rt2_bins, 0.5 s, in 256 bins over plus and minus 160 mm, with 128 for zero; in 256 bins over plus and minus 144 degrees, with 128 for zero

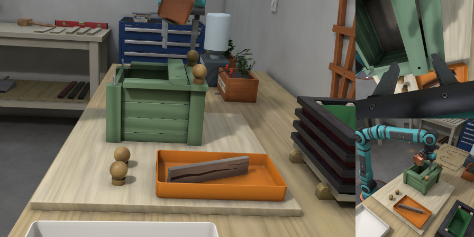R 650 147 263, 0 0 -100, 100 -6 0, 58. Camera 542 -795 396, 12 94 -33, 99 -10 6

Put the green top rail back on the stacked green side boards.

0 128 128 95 128 128 128 120
